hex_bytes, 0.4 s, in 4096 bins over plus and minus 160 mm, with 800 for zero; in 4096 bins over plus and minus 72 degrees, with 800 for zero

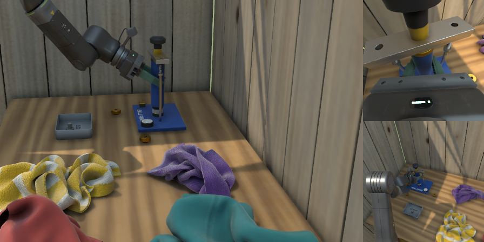R -58 451 1474, 86 51 -5, -6 0 -100, 40. Base. Camera 575, 1 37 93, 100 -2 0

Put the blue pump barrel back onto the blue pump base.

7E880A809800800800FF5800800800
